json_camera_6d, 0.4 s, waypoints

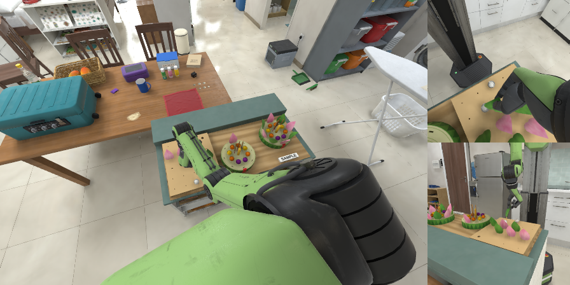R -90 107 805, 46 32 83, -57 82 0, 0, tips 15 37 124, 16 53 126, 7 45 62, -10 42 56. Base. Head -28 58. Camera 897, 0 -53 -85
{"arm": {"position": [-0.090, 0.107, 0.805], "rotation": [0.684, 0.468, -0.559, -0.567, 0.824, -0.004], "gripper": 0.000, "thumb": [0.015, 0.037, 0.124], "index": [0.016, 0.053, 0.126], "middle": [0.007, 0.045, 0.062], "ring": [-0.010, 0.042, 0.056]}, "base": [0.000, 0.000, 0.000], "head": [-0.490, 1.011]}

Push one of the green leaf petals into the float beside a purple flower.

{"arm": {"position": [-0.029, 0.105, 0.815], "rotation": [0.911, 0.127, -0.392, -0.221, 0.954, -0.204], "gripper": 0.000, "thumb": [0.016, 0.048, 0.120], "index": [0.019, 0.042, 0.121], "middle": [0.007, 0.045, 0.062], "ring": [-0.010, 0.042, 0.056]}, "base": [0.000, 0.000, 0.000], "head": [-0.490, 1.011]}
